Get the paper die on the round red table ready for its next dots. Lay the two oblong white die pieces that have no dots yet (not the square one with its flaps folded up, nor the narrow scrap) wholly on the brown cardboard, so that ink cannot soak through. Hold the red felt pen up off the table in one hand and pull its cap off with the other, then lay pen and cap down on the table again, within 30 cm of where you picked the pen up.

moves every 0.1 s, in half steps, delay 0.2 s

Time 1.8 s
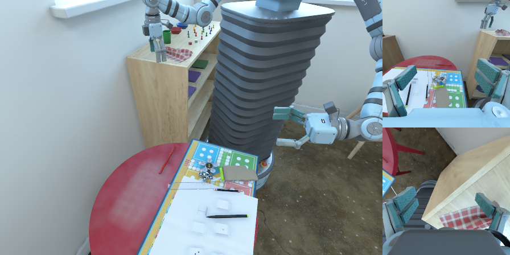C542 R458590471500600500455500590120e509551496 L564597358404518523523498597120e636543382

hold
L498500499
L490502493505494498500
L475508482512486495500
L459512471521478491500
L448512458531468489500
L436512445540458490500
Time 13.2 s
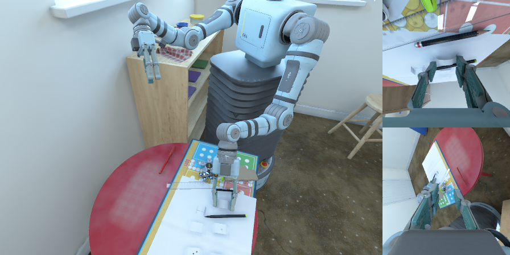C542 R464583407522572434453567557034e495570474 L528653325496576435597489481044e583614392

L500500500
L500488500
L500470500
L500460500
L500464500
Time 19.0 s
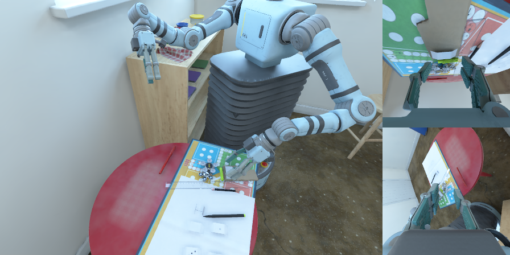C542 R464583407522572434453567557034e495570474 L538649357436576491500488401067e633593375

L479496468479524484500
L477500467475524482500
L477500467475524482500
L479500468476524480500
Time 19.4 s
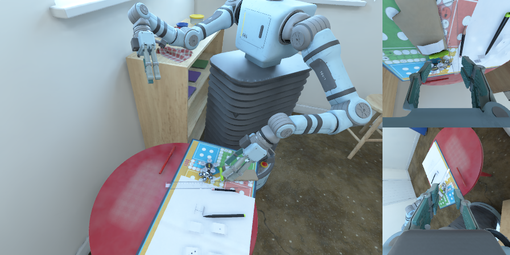C542 R464583407522572434453567557034e495571474 L535643353442581490485478404067e626595372

L480500466476524480500
L478500465475524482500
L479500468475524482500
L477500467475524482500
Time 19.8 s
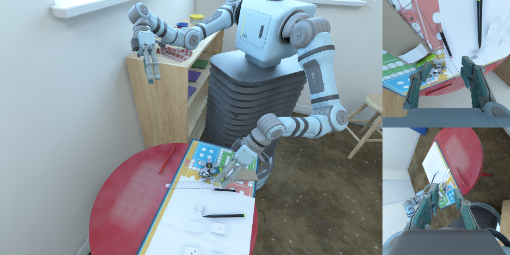C542 R464583407522572434453567557034e495571474 L531644345452586486464466413067e613602373

L480500466475522482500
L480500466475524482500
L480500466475524482500
L478500465474524481500
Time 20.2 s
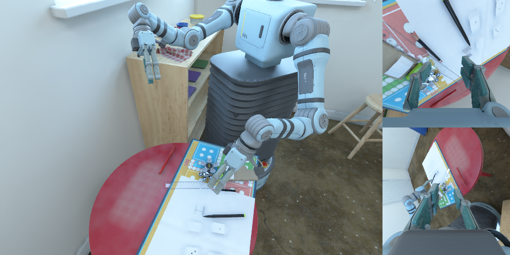C542 R464583407522572434453567557034e495571474 L525644337461590479441458431067e600605375

L478500465473524483500
L478500465475524484500
L480500466475522482500
L478500465474524481500
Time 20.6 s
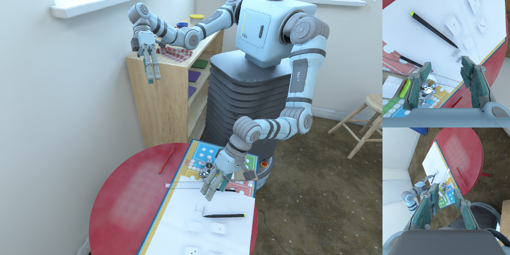C542 R464583407522572434453567557034e495571474 L520644330469590470424458451066e589606376

L478498465473524483500
L478498465475524484500
L478500465475524482500
L478500465475524482500
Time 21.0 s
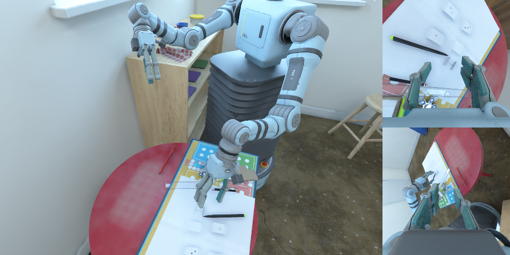C542 R464583407522572434453567557034e495571474 L516644323474589462413462470067e580605378

L480498466475524484500
L479498468475524484500
L479500468475524482500
L479500468475524482500
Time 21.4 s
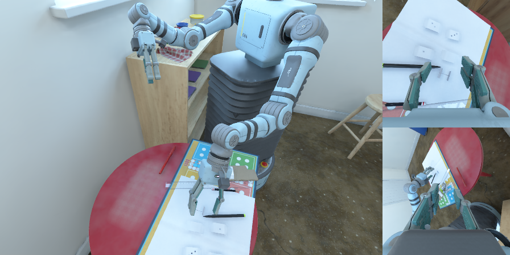C542 R464583407522572434453567557034e495571474 L511644315478584450404472496067e572603379

L481504472478522486500
L490516481484514491500
L496528491
L499522497497502501500
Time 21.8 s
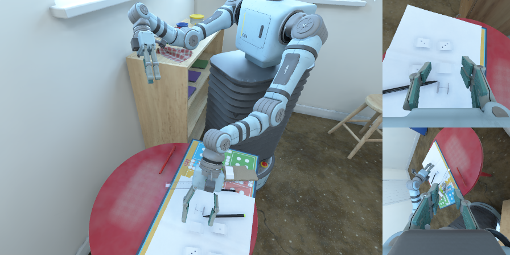C542 R464583407522572434453567557034e495571474 L507644309479579442402485514067e566600379

hold
hold
hold
L501512498
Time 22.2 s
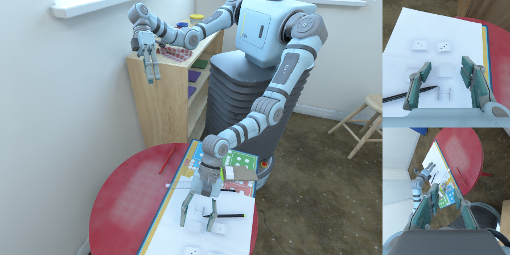C542 R464583407522572434453567557034e495570474 L506648307479577439403488520067e565599380

L502522496498498499500
L501522498
L500516500499498502500
L500512500
